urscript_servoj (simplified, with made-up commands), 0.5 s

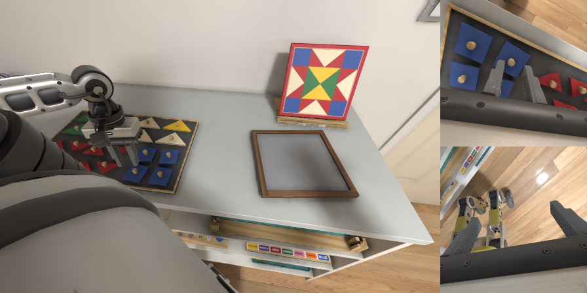R joints -8 106 33 133 -61 96 -129, 274 -296 1059, 0 0 -100, 0 -100 0, 110. L joints 96 120 -107 131 -94 88 -127, 179 432 871, -11 -10 -99, -67 74 0, 29. Torso joints 383. Base. Head 39 47. Camera 102 50 1255, 53 43 -74, 63 -78 0
right: servoj([-0.1371, 1.8471, 0.5802, 2.3245, -1.0705, 1.6836, -2.2572])
right: rq_move(0)
left: servoj([1.6730, 2.1017, -1.8700, 2.2792, -1.6334, 1.5312, -2.2175])
left: rq_move(187)
set_torso([0.383])
set_base([0.000, 0.000, 0.0000])
set_head([0.6811, 0.8276])

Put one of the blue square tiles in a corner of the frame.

left: servoj([1.6552, 2.0794, -1.9160, 2.2722, -1.6661, 1.4763, -2.2012])
set_base([0.000, 0.000, -0.0001])
set_head([0.6798, 0.8276])
